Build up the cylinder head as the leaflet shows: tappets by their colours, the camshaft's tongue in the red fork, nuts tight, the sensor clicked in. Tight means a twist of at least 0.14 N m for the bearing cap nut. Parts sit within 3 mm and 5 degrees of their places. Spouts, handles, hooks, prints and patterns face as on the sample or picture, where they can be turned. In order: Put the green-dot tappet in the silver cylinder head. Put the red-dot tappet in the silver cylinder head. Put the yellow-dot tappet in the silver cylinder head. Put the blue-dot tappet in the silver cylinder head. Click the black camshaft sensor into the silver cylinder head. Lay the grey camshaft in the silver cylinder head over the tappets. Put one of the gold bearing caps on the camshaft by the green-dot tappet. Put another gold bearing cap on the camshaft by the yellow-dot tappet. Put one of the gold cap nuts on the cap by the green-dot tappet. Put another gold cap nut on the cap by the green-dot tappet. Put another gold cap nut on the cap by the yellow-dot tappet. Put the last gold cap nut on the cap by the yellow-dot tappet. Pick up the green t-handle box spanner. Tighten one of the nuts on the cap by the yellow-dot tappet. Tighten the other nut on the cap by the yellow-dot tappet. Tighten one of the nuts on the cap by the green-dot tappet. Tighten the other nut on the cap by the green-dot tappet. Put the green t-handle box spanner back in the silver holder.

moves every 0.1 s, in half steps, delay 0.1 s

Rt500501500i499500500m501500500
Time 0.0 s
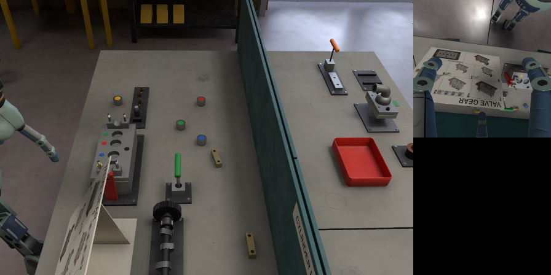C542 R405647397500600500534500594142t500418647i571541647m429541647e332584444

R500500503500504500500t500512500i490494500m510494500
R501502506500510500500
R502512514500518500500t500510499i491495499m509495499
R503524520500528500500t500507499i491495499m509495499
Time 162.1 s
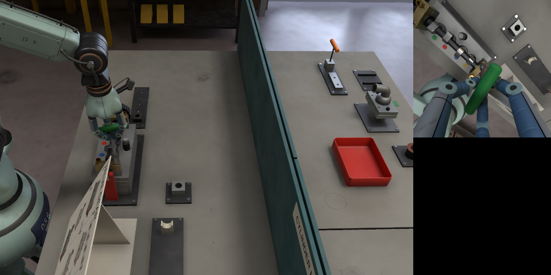C542 R442676450503600504522503403004t500488646i509506646m495504646e361582433

R499498504500618500500
R499500504500616500500
R500500503500618500500
R502498504500608500500
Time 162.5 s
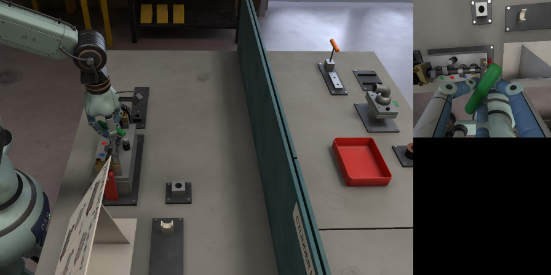C542 R441676451505600500439503421004t500488646i509506646m495504646e360582432

R500490503500568500500
R500482500500516500500
R498484499500454500500
R500494497500406500500
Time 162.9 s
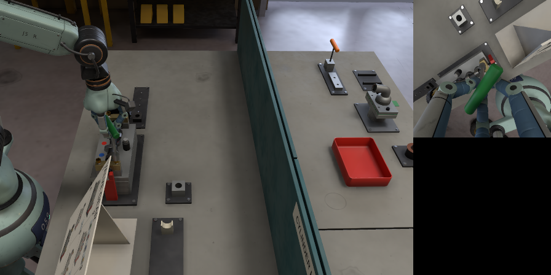C542 R442674451505600499416503446004t500488646i509506646m495504646e360582432

R500500497500388500500
R499500494500384500500
R499498494500382500500
R501498496500382500500
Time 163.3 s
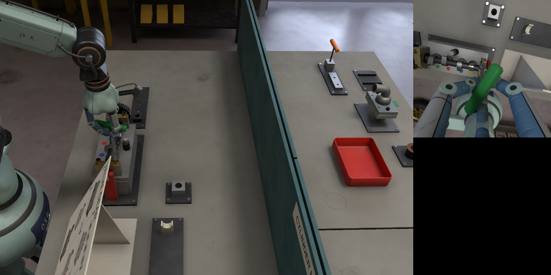C542 R441674450504600503484503401004t500488646i509506646m495504646e359582432

R502500497500384500500
R504500498500382500500
R504500498500384500500
R504500498500382500500
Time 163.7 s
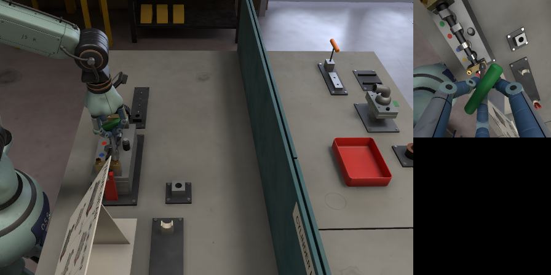C542 R442674450501600505566503425004t500488646i509506646m495504646e361582433

R503498500500382500500
R504498501500384500500
R504500501500382500500
R503500502500384500500
